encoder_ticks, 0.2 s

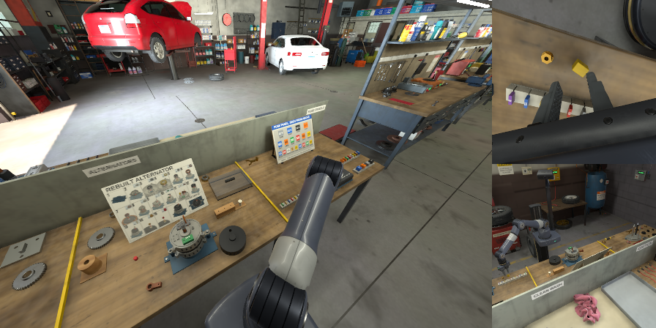R joints 61 74 45 0 62 -95, 363 -541 58, 0 1 -100, -56 83 1, 37. Torso joints 584. Base. Camera 15 108 821, 67 -39 -63, -50 -87 0
2739,2886,2563,2050,2748,967,37,584,0,0,2048

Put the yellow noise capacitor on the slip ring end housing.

2742,2902,2545,2045,2748,973,37,584,0,0,2048
